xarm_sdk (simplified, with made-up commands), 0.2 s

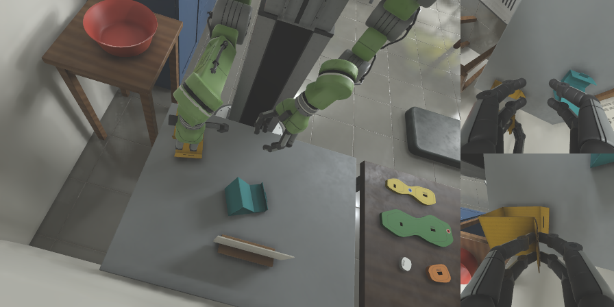R 450 -233 123, -15 -13 -98, 96 20 -17, 0, tips 18 -7 145, 18 5 145, -18 6 145, -18 -6 145. L 381 -13 137, 19 -33 -93, 75 65 -8, 36, tips 18 26 147, 18 -26 147, -18 -26 147, -18 26 147. Base. Camera 789 -137 776, -45 5 -89, -23 96 17
right.set_servo_cartesian([449.7, -233.3, 123.3, -170.0, 5.3, 102.5])
right.set_gripper_position(0)
right.move_thumb(18.4, -6.9, 145.2)
right.move_index(18.4, 4.9, 144.8)
right.move_middle(-18.4, 5.9, 144.9)
right.move_ring(-18.4, -5.8, 145.2)
left.set_servo_cartesian([380.9, -13.0, 137.1, -175.1, 21.8, 132.8])
left.set_gripper_position(243)
left.move_thumb(18.5, 26.3, 146.7)
left.move_index(18.4, -25.7, 146.6)
left.move_middle(-18.4, -26.0, 146.7)
left.move_ring(-18.4, 26.2, 146.7)
base.move(0.0, 0.0, 0.0)

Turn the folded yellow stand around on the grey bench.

right.set_servo_cartesian([448.8, -239.4, 123.3, -169.8, 5.6, 88.5])
right.move_thumb(18.4, 14.7, 132.5)
right.move_index(18.4, -23.2, 126.7)
right.move_middle(-18.4, -24.0, 126.0)
right.move_ring(-18.4, 24.3, 125.2)
left.set_servo_cartesian([382.8, -24.6, 135.8, -179.2, 20.4, 123.8])
left.set_gripper_position(241)
left.move_thumb(18.5, 26.4, 146.7)
left.move_index(18.4, -25.8, 146.5)
left.move_middle(-18.4, -26.1, 146.6)
left.move_ring(-18.4, 26.3, 146.7)
base.move(0.1, 0.2, 0.0)
